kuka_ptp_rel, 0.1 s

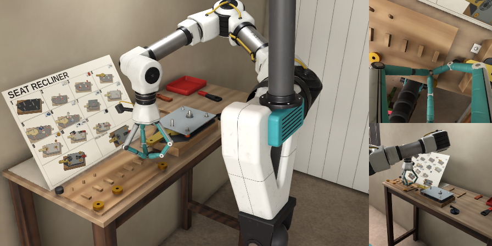R joints 117 34 -114 114 -78 73 -6, 432 -56 22, 0 1 -100, -17 -99 -1, 9, tips 0 -9 167, 11 6 168, -10 5 168. Torso joints 275. Base. Camera -307 791 708, 52 -73 -44, -81 -58 1

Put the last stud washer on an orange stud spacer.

PTP_REL {A1 0.60, A2 2.88, A3 -0.21, A4 -0.40, A5 0.12, A6 1.21, A7 -3.11}
GRIP(0.0)
